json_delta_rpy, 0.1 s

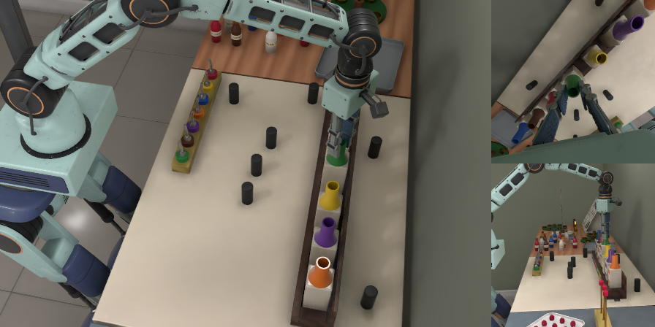R 633 73 993, 0 0 -100, -51 -86 -1, 26. Base. Camera 606 -750 1903, -13 62 -77, 98 20 0

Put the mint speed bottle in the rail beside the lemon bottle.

{"arm": {"position": {"x": -0.1, "y": 0.1, "z": -7.1}, "grip": 0.00}}
